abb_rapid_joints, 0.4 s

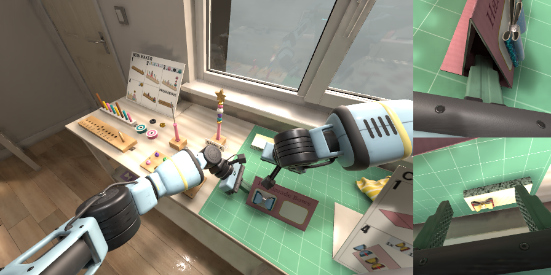R joints 137 46 -127 126 -123 78 -59, 489 -279 893, 44 -30 -84, 57 82 1, 78. L joints 85 -9 -79 45 115 -63 94, 452 -204 778, -41 -73 -55, -87 49 -1, 0. Torso joints 405. Base. Camera 194 -9 1315, 72 -8 -69, -11 -99 0
T_ROB_R: MoveAbsJ [137.0,46.3,-127.4,126.2,-122.7,77.9,-59.1], vmax, fine, tool0;
T_ROB_R: g_MoveTo 78.0;
T_ROB_L: MoveAbsJ [85.0,-8.6,-79.1,45.0,114.8,-63.2,93.6], vmax, fine, tool0;
T_ROB_L: g_MoveTo 0.0;
Set_torso [404.8];
Set_base [0.0,0.0,0.0];

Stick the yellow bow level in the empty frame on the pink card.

T_ROB_R: MoveAbsJ [131.6,51.0,-120.9,98.7,-100.1,66.8,-95.2], vmax, fine, tool0;
T_ROB_L: MoveAbsJ [84.5,-9.6,-80.0,42.7,113.9,-63.2,93.0], vmax, fine, tool0;
